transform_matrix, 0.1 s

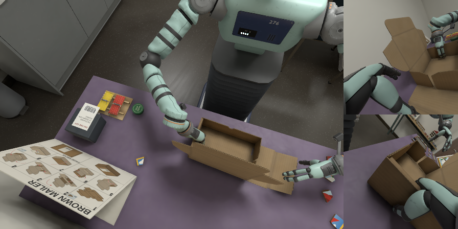R 511 -110 13, 0 -8 -100, 9 99 -8, 3, tips 12 31 103, 16 47 103, 4 48 103. L 535 245 116, 1 -48 -88, -73 59 -33, 81, tips 13 11 103, 18 -89 104, 4 -89 105. Base. Camera 768 -76 850, -36 -19 -91, -34 94 -6
right matrix: -0.996 0.087 -0.001 0.511 0.087 0.993 -0.076 -0.110 -0.005 -0.076 -0.997 0.013; gripper: 0.003; thumb: 0.012 0.031 0.103; index: 0.016 0.047 0.103; middle: 0.004 0.048 0.103
left matrix: -0.678 -0.735 0.009 0.535 -0.648 0.593 -0.478 0.245 0.346 -0.330 -0.878 0.116; gripper: 0.081; thumb: 0.013 0.011 0.103; index: 0.018 -0.089 0.104; middle: 0.004 -0.089 0.105
base: 0.000 0.000 0.000

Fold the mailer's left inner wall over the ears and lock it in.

right matrix: -0.996 0.087 -0.005 0.512 0.087 0.993 -0.077 -0.110 -0.002 -0.077 -0.997 0.008; gripper: 0.000; thumb: 0.017 0.061 0.086; index: 0.017 0.031 0.095; middle: 0.004 0.042 0.100
left matrix: -0.824 -0.567 0.009 0.537 -0.528 0.763 -0.373 0.253 0.205 -0.312 -0.928 0.112; thumb: 0.013 0.011 0.104
